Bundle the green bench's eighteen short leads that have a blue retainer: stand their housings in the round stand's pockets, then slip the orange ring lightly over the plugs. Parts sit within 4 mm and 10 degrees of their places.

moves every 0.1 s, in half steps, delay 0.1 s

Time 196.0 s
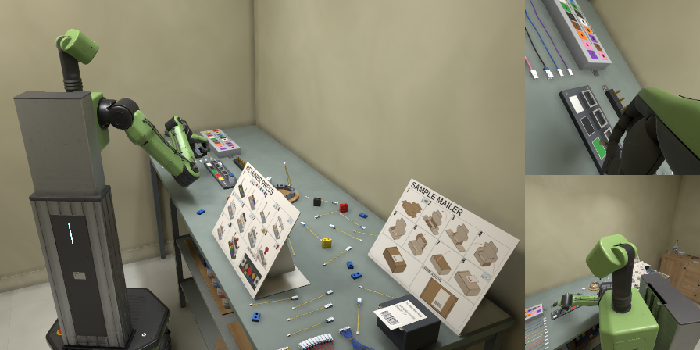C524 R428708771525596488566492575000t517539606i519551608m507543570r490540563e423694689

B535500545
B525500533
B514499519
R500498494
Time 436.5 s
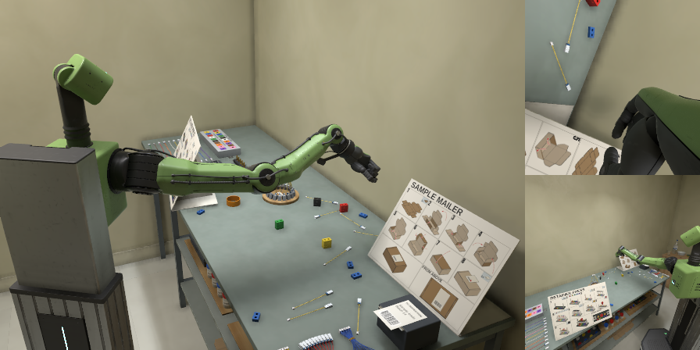C524 R598665596560552439546539580006t518532607i518562608m506543574r490540566e502646567

B507500417
B507500419
B507500422
R497498501 B507500427
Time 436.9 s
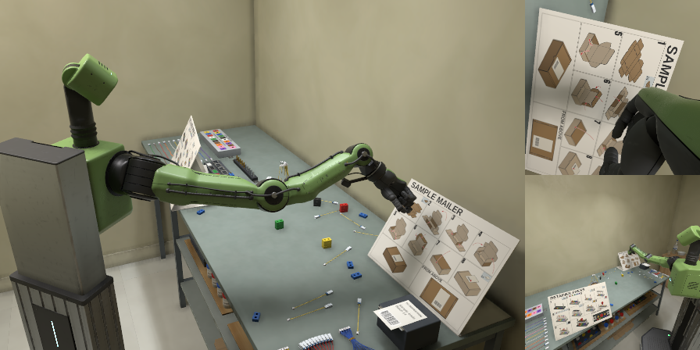C524 R608665543544552427564539566006t518532607i518562608m506543574r490540566e507646538

B506500432
B506500437
R498500502 B505500442
B504500449
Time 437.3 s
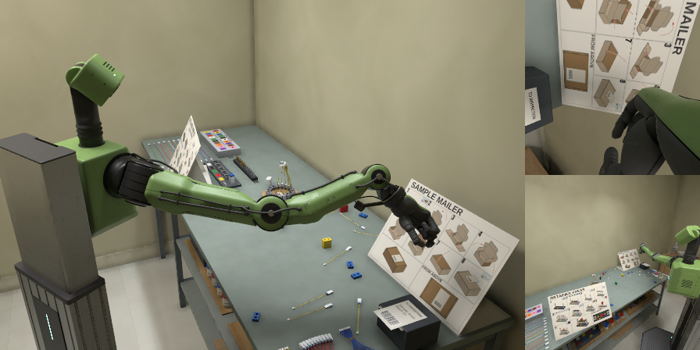C524 R606665498528552419576539552006t518532607i518562608m506543574r490540566e507646514

B504500456
R498498502 B504500464
R500498504 B503500471
B502500479
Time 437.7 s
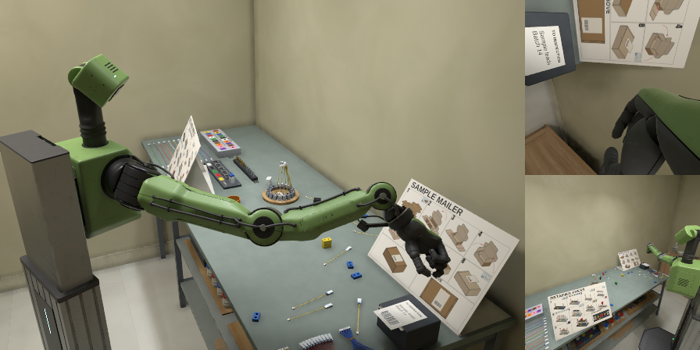C524 R600665470517552416582539541006t518532607i518562608m506543574r490540566e504646498

R498500502 B501500488
R498500504
hold
R500498502
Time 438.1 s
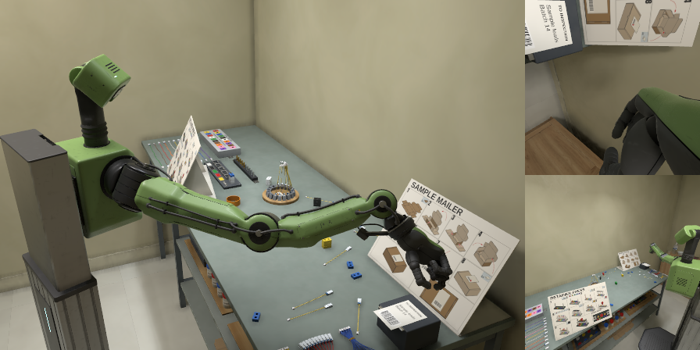C524 R597665461513552416584539538006t518532607i518562608m506543574r490540566e502646494

hold
hold
hold
R496508522506508494500t500495500i499505500
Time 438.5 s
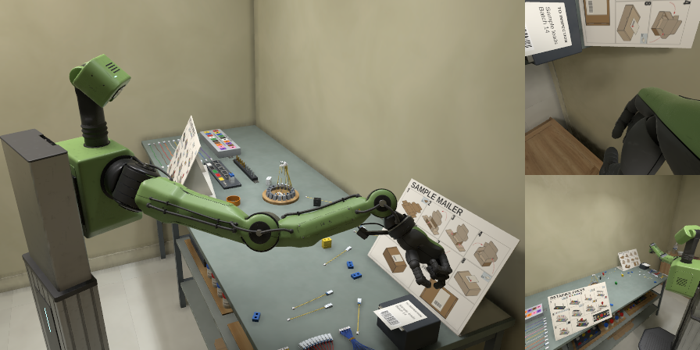C524 R597665462513552416584539538006t518532607i518562608m506543574r490540566e502646494

R487518545511518485500
R479530568519526481500
R470540580524528476500
R458552589526530474500
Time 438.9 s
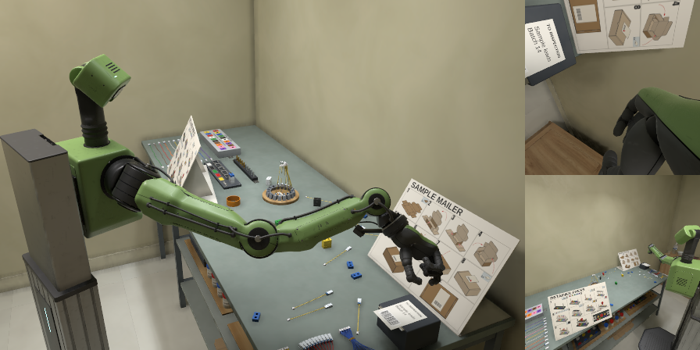C524 R595669470509558419591529531013t518527606i517567608m506543574r490540566e501652494

R448558590528530474500
R440562587532530474500
R432566583532530476500
R425568578534528477500
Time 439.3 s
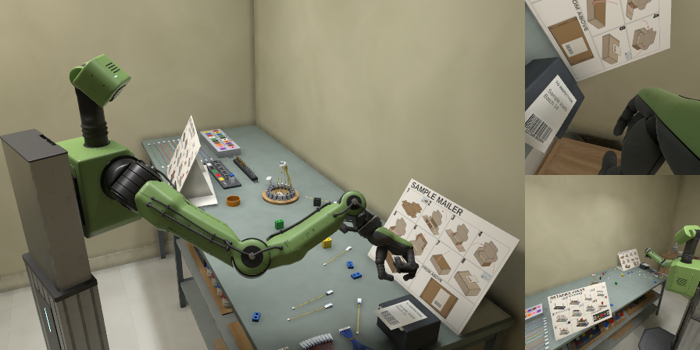C524 R584681489505572431599505513013t518527607i517567608m506543574r490540566e494666491

R419566572534528477500
R411564567535528479500
R404562559537528481500
R398560554537530483500
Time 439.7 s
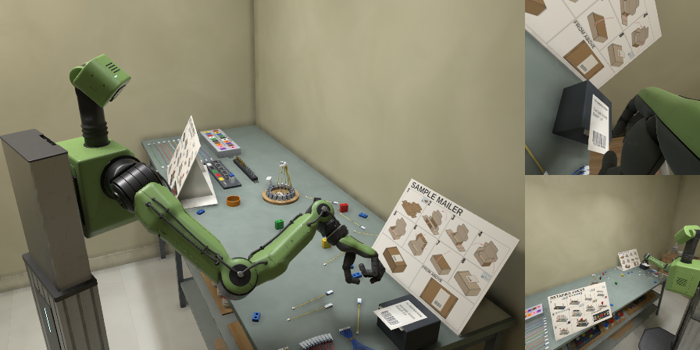C524 R567696505507586449599488492013t518527607i517567608m506543574r490540566e485676486

R391556546537530485500
R389550538537530487500
R390542532535530489500
R403532523531528492500
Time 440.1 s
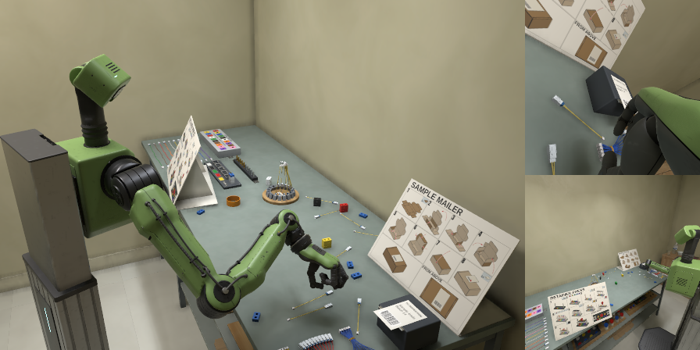C524 R544708516509596472593481467013t518527607i517567608m506543574r490540566e473684479

R423522514524522494500
R456512507514512497500
hold
hold
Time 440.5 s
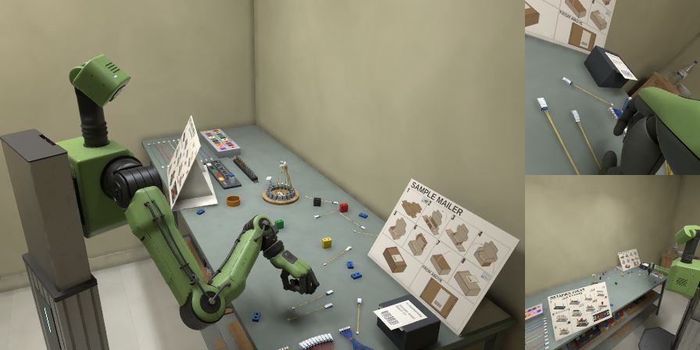C524 R528713519512599488585484451013t518527607i517567608m506543574r490540566e465687474

hold
R499524514508500501500
R496550524518498501500
R497562520516498501500
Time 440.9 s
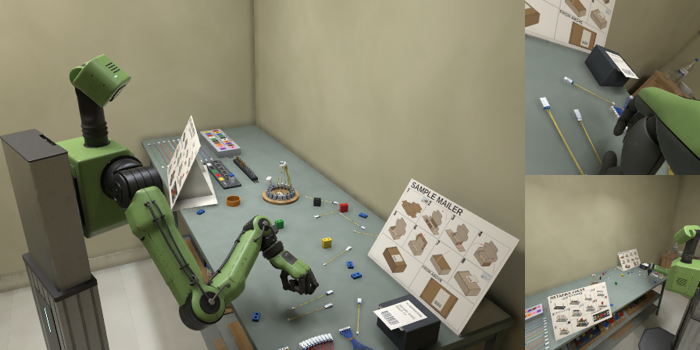C524 R528715521511599490585485450013t518527607i517567608m506543574r490540566e465688475

R499558510510498503500
R498546504506500504500
R498532502504500504500
R500520502
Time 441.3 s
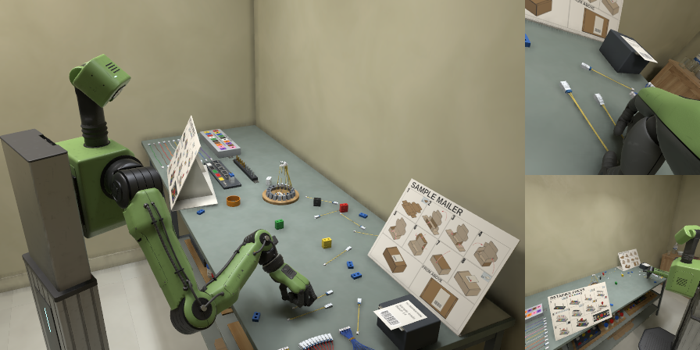C524 R527726524509600499586491450013t518527607i517567608m506543574r490540566e459692475

R500514500500500502500
R500508500
hold
R502504498500500500500
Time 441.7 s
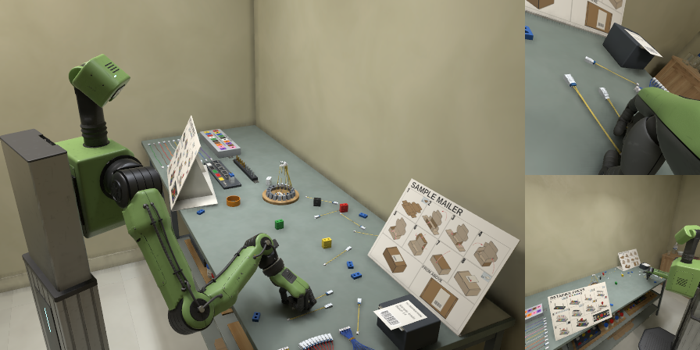C524 R527730524508600500586494450012t517528605i517567608m506543574r490540566e458693476

Rt500498502
Rt501502502i501496500
R504502496t501503502i501495500
R504500496
Rt501503501i500495500
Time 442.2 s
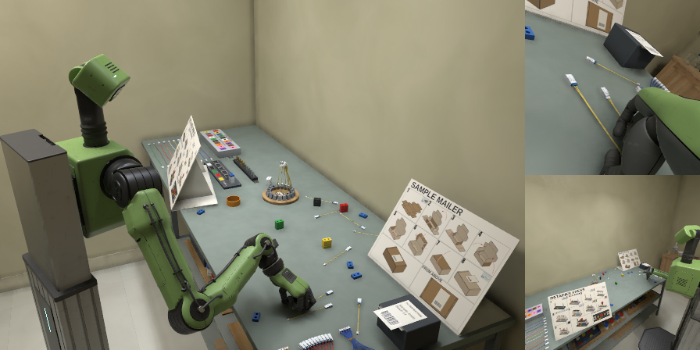C524 R527730525507600501586494450009t516529605i518564608m506543574r490540566e458693477

Ri500495500
Rt501502500i500495500
Rt501503500i501495500
Ri500495500
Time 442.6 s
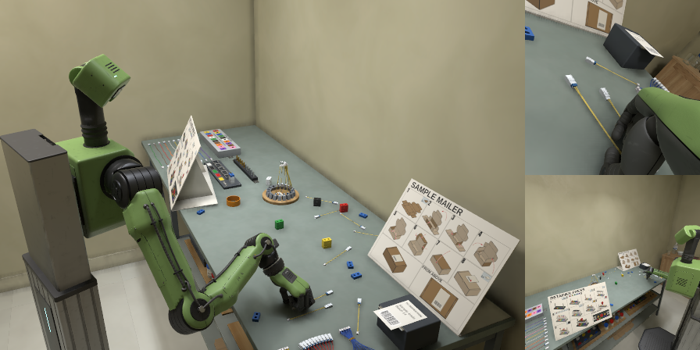C524 R527730525508600500586494450004t517532606i518559608m506543574r490540566e458693477

Rt500503501i501495500
Rt500503501i501495500
Rt500503501
Rt500503501i500498500
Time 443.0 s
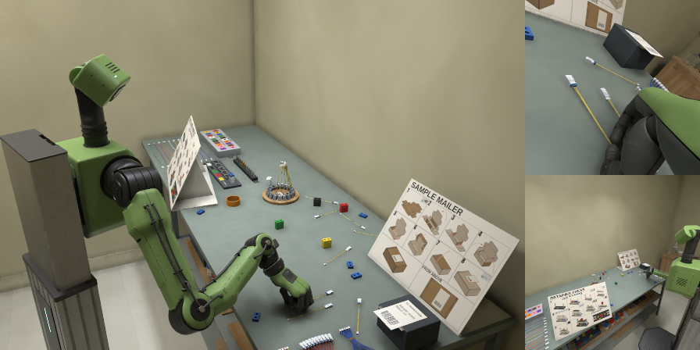C524 R527730524508600500586494450000t518535606i519553608m506543574r490540566e458693476

Rt500503500
R502502496t500500499i500498499m500500499
Rt500499499m500500498r500500498
hold
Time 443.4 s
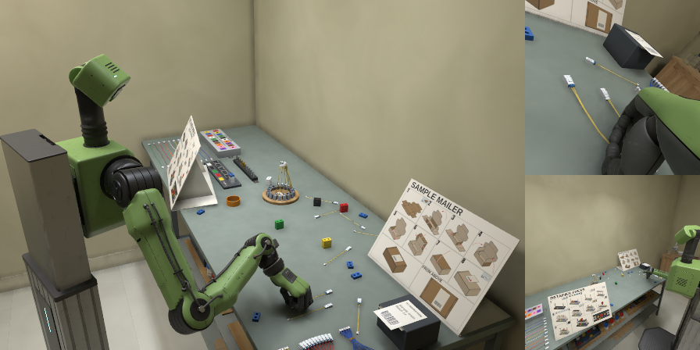C524 R527730524508600500586494450000t518538606i519552608m506543574r490540566e458693476

Rt500501500i500498499m500500498r500500497
R500498498
R500492498500500498500
R502486500
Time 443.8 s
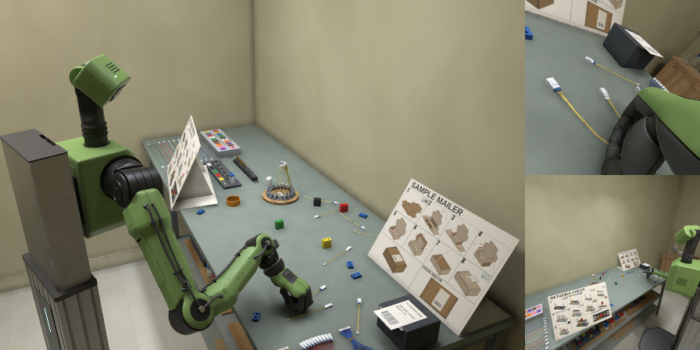C524 R527730524508600500586493450000t518537606i519550607m506543571r490540563e458693476

R500480500498500498500
R500476500498500498500m500500499
R500468500498500496500
R500456502498500494500
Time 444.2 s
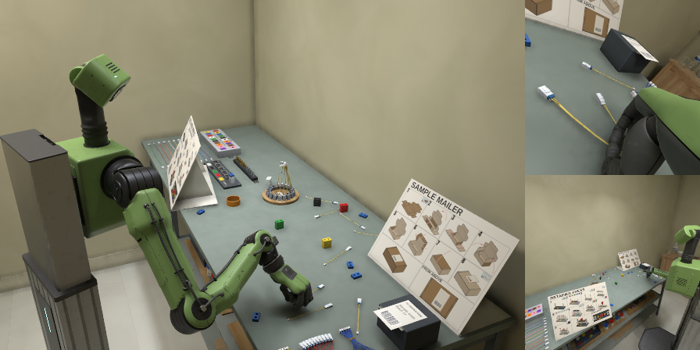C524 R527726524509600499586491450000t518537606i519550607m506543571r490540563e460691476

R500440502495500492500i500498499
R502426500493500490500
R514414497489498489500
R534408494483492489500
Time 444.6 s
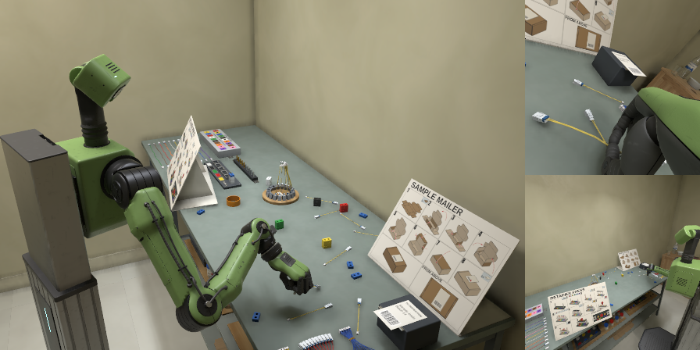C524 R528714524515599496585485450000t518537606i519550607m506543570r490540563e464688475

R563418489473480490500
R585432484465468491500
R587442478461464491500
R580444476459464491500
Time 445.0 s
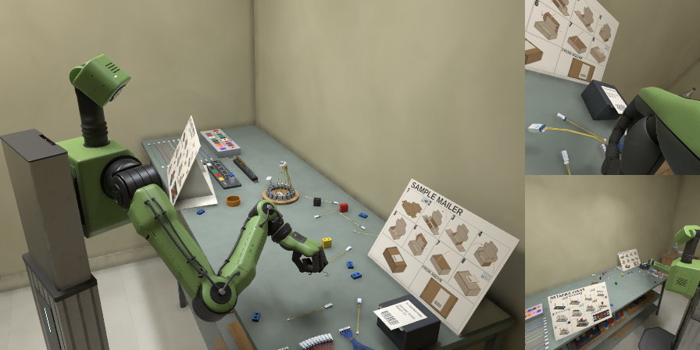C524 R540697521524595481590471466000t518537606i519550607m506543570r490540563e474680475

R571446479459464493500
R563450483459466493500
R555454486459466493500
R549458488459466493500
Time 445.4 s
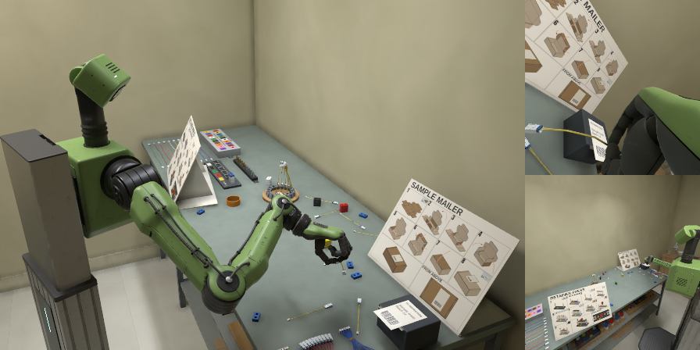C524 R555686517534587464592462496000t518537606i519550607m506543570r490540563e479671472

R544464493459464493500
R538470495459464493500
R534480500459464493500
R530490504460464495500
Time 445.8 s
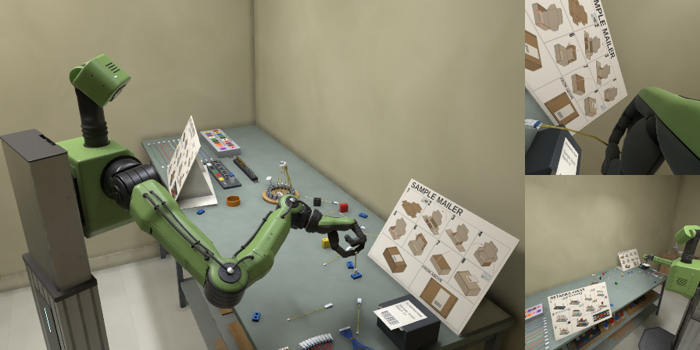C524 R566677514550571450587462532000t518537606i519550607m506543570r490540563e481664468

R527506508464464497500
R521524511468464498500
R513540509474468502500
R504546506482474503500
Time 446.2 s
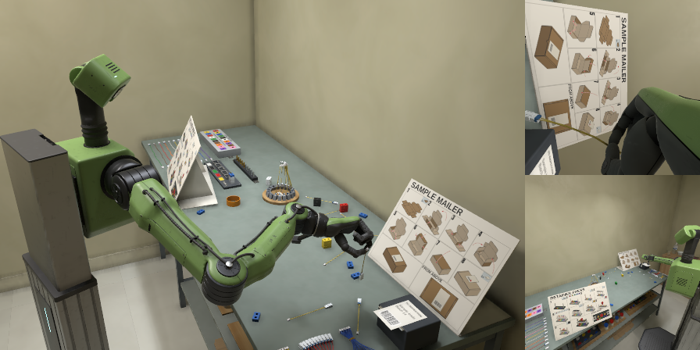C524 R573676515565555448573473563000t518537606i519550607m506543570r490540563e480659464

R500532504490484503500
hold
hold
R500500500
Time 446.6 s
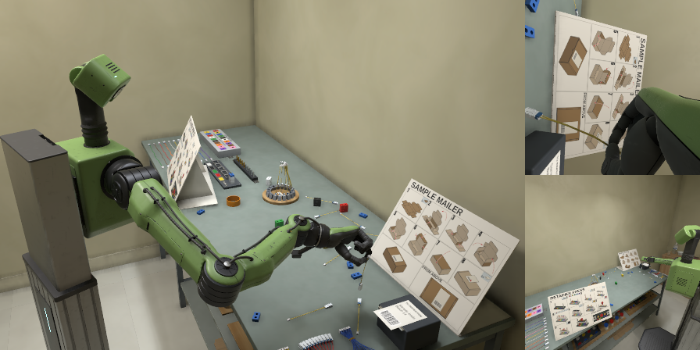C524 R574683516573550452562482576000t518537606i519550607m506543570r490540563e479658462

hold
B500500504
B501500513
B502500524
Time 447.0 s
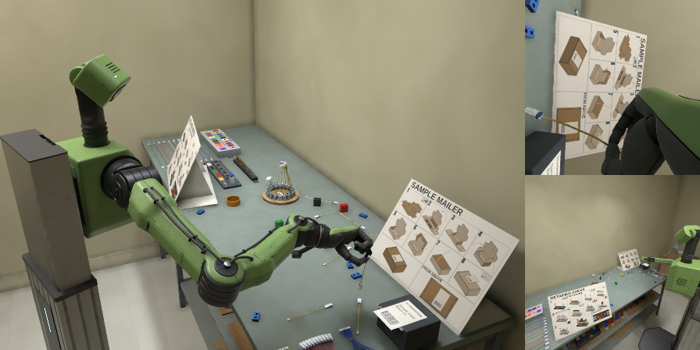C524 R574683516573550453562482576000t518537606i519550607m506543570r490540563e479658462

R500500504 B502500533
B502500541
R498500504 B503500550
B504500558
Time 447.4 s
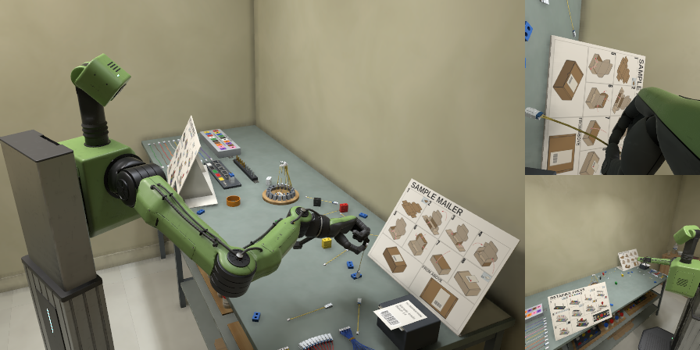C524 R576683535577550459555482582000t518537606i519550607m506543570r490540563e486658472

R500500504 B504500564
B504500569
B505500574
B505500578
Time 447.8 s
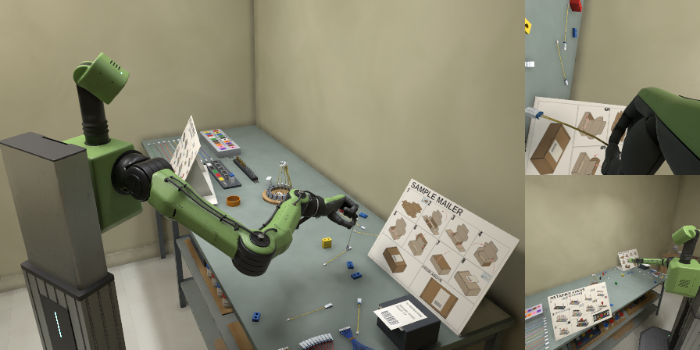C524 R575683567582550472541482589000t518537606i519550607m506543570r490540563e498659494

B505500581
R499500504 B505500583
B505500583
B505500582
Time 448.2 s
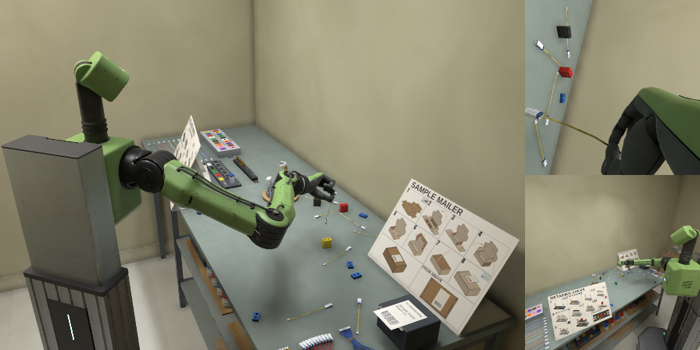C524 R562683619587550495516482597000t518537606i519550607m506543570r490540563e506660525

B505500581
B505500578
B505500574
B505500568
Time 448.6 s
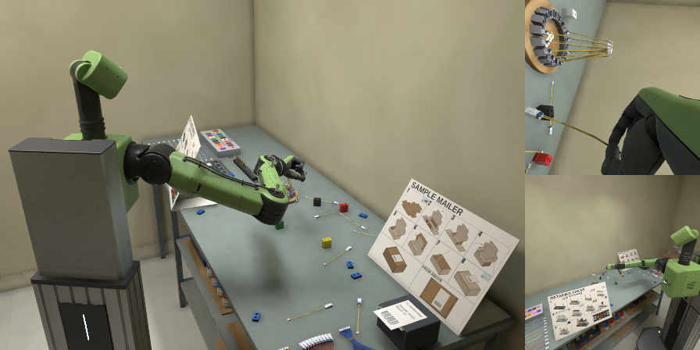C524 R539683661585550515493482598000t518537606i519550607m506543570r490540563e507660557

R500498497 B504500562
B503500555
B503500547
R502500499 B503500539
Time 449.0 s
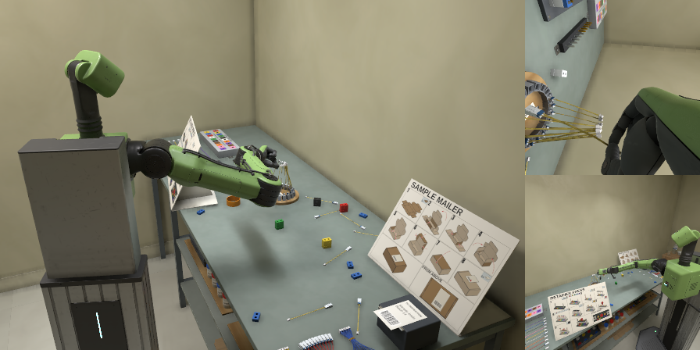C524 R515683690581550531475482595000t518537606i519550607m506543570r490540563e503659581

B502500530
R502500499 B501500521
B501500511
R502498496
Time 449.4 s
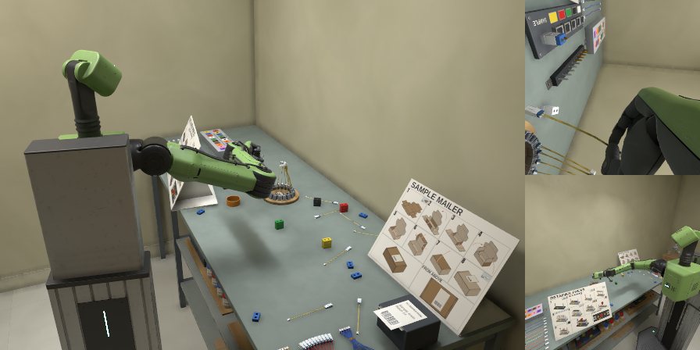C524 R501683702578550538466482592000t518537606i519550607m506543570r490540563e499659593

hold
hold
hold
hold
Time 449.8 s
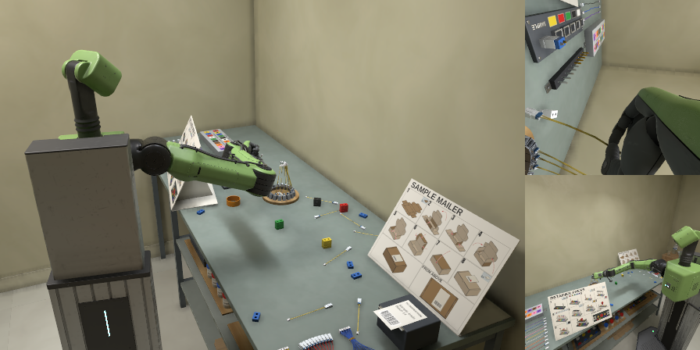C524 R500683703577550539465482592000t518537606i519550607m506543570r490540563e499658594

R506500508501496497500
R512502518500492493500
R523502530500486486500
R530504540500480478500
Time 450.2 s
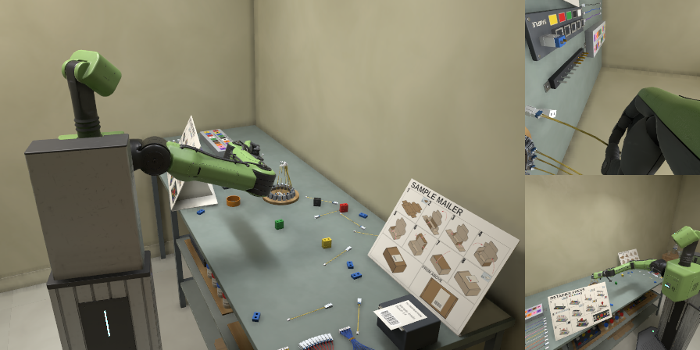C524 R501683705577548541462483591000t518537606i519550607m506543570r490540563e499659594

R536506546500478476500
R538508545501476473500
R535510534502480474500
R531514520501484480500
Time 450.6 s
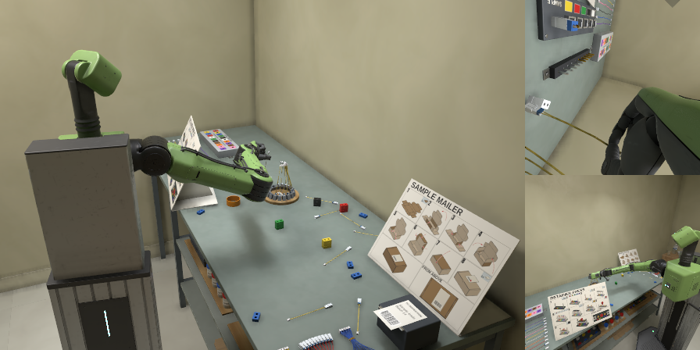C524 R508684714577534553446491584000t518537606i519550607m506543570r490540563e496664596

R524514508500490486500
R519514499499494491500
R514512495498496497500
R510510493
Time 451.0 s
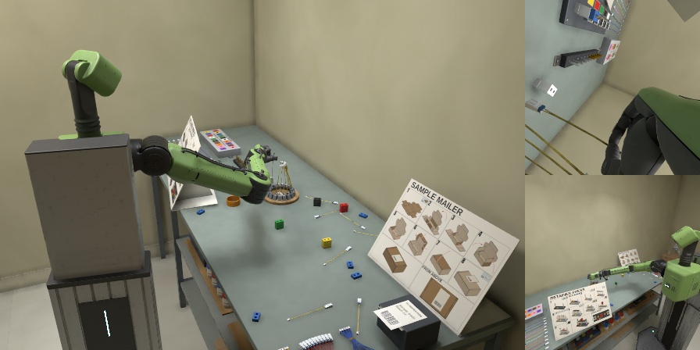C524 R514687717576526560438498579000t518537606i519550607m506543570r490540563e495666596

R506506494497500499500
hold
R502500499
R500500500
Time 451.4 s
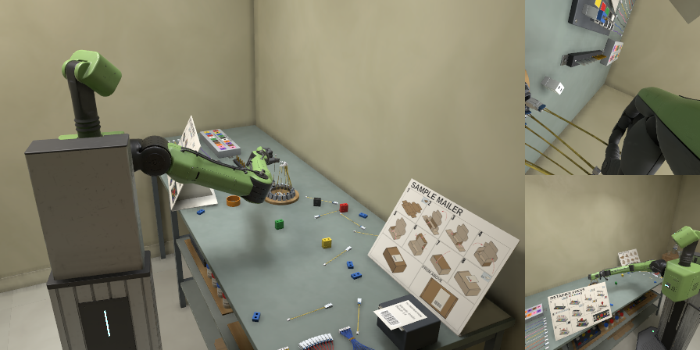C524 R516688716576526560438499578000t518537606i519550607m506543570r490540563e496665596

hold
hold
hold
hold
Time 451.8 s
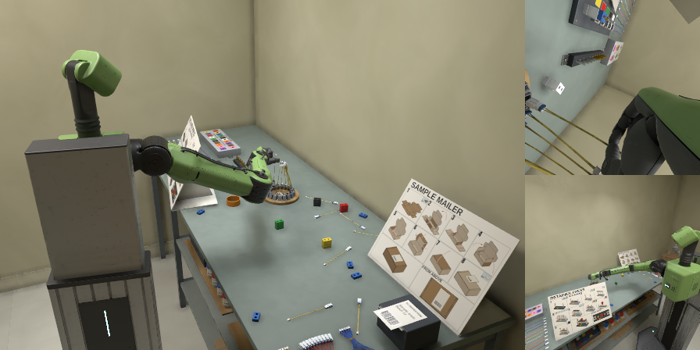C524 R516689716576526560438499578000t518537606i519550607m506543570r490540563e496665596

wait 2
R499500503
R499502503
R502502503500500500500
R502502503
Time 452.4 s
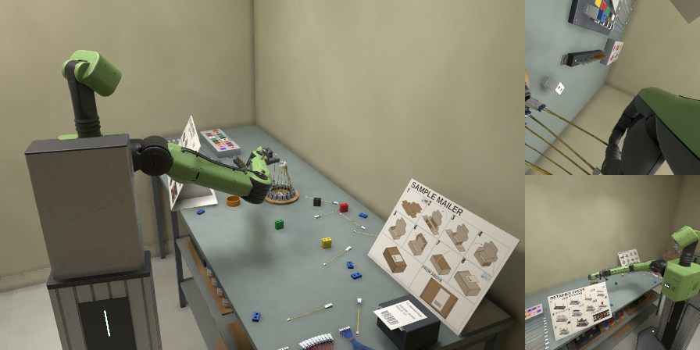C524 R516689716576526560438499578000t518537606i519550607m506543570r490540563e495665596

R501504502
R498506501
R498506501
R498506501499500498500
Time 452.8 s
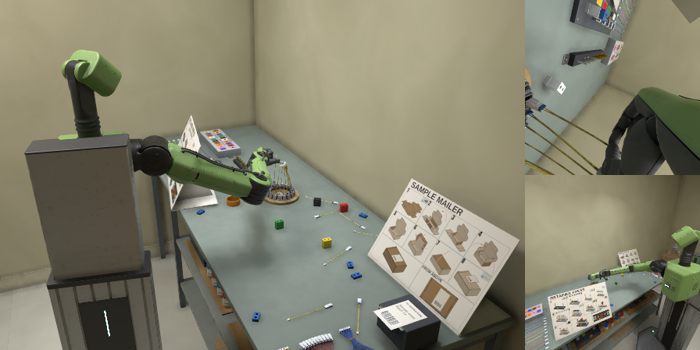C524 R516690716576526560438499578000t518537606i519550607m506543570r490540563e494667596

R501506494497500495500
R503506486493502490500
R500506486489502481500
R494508492488502475500
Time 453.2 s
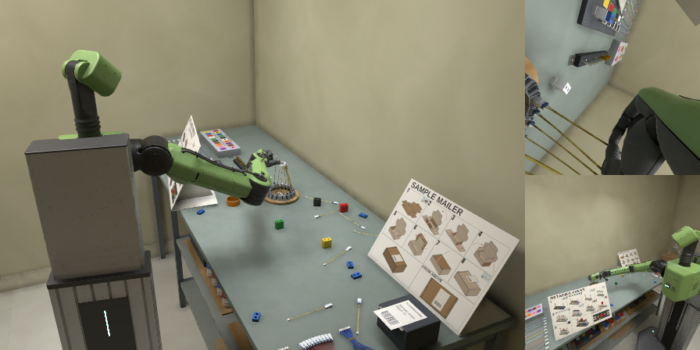C524 R516691715577525559438504579000t518537606i519550607m506543570r490540563e495667596

R491510497485502471500
R489510502485500467500
R489510505482500466500
R489508505482502466500
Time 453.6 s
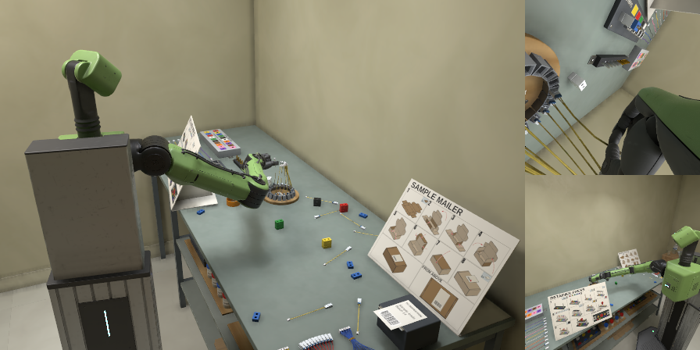C524 R515692714581516556441521578000t518537606i519550607m506543570r490540563e492670596

R489508505479502469500
R492508506476504468500
R494508509471508471500
R496506512468512478500
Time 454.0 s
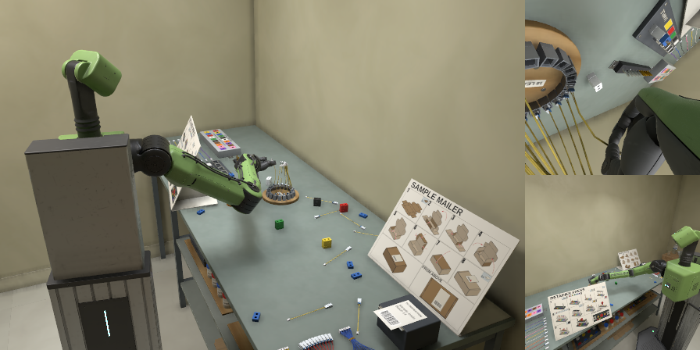C524 R513694715584502554452549573000t518537606i519550607m506543570r490540563e486677600

R497504509478508486500
R498500504
hold
hold
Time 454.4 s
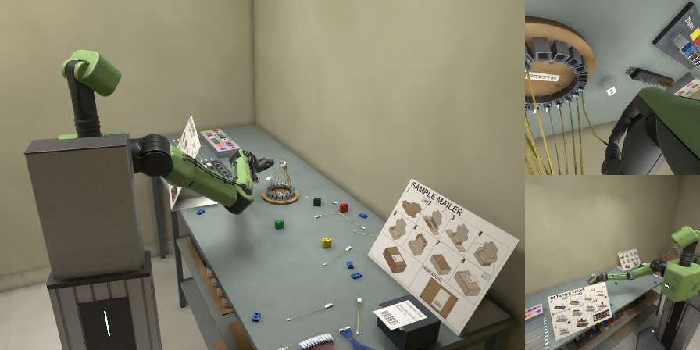C524 R512695717587501549462565566000t518537606i519550607m506543570r490540563e480680607

Ri500502500m500500501r500500501
Ri500503500m500500502r500500502
Rt500496500i499508500r500500503
Rt500492501i499511500m500500502
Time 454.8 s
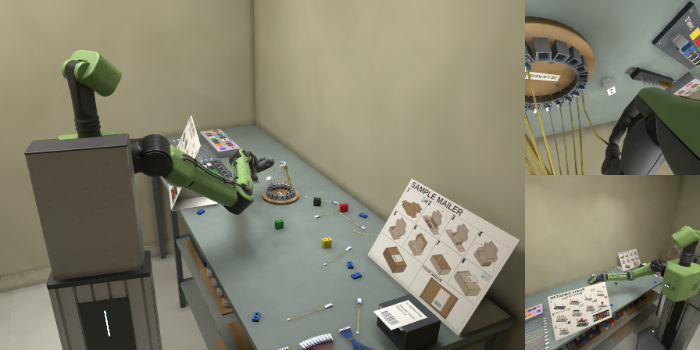C524 R513695717587501549462565566000t518537606i519551607m507543571r490540563e480680607

Rt500494501m500500502
Rt500498500
hold
hold
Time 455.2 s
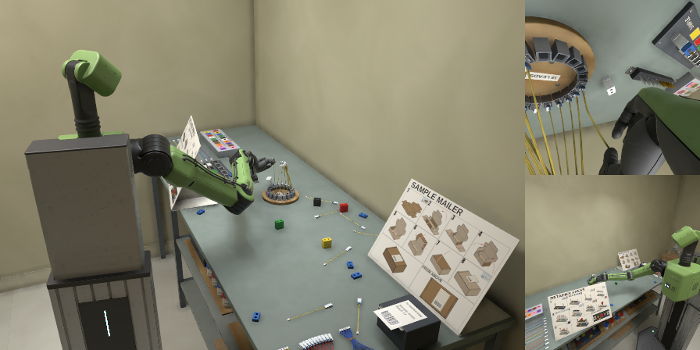C524 R513695717587501549462565566006t518531607i518562607m507543574r490540566e480680607

R496500498
R487500492498500501500
R477500487498498501500
R472498483
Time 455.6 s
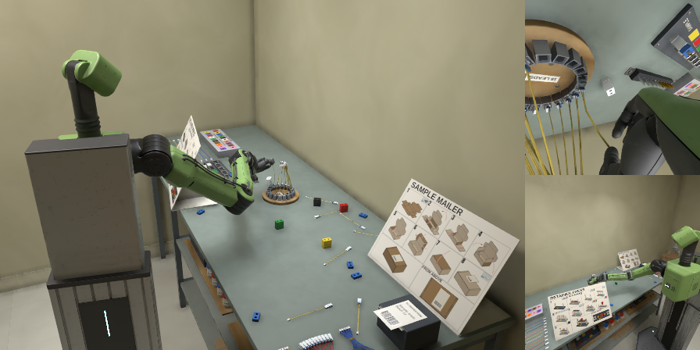C524 R512695716587501549462565566006t518532606i518562607m507543574r490540566e480681606

R469498482498498501500
R462492480497496499500
R457482476
R461460478501498497500
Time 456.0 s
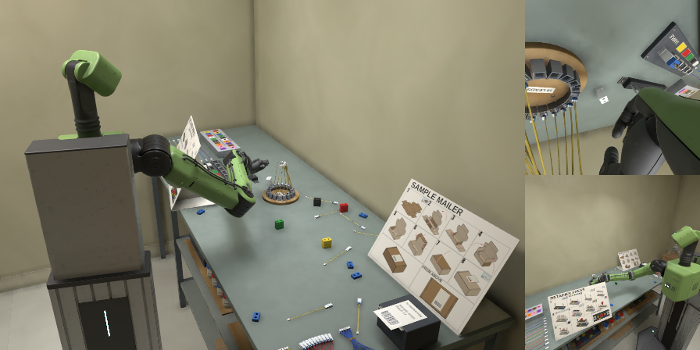C524 R505694712586502551460565564006t518532606i518562607m507543574r490540566e481681603

R469450482503498498500
R483464490503500498500
hold
R501498502
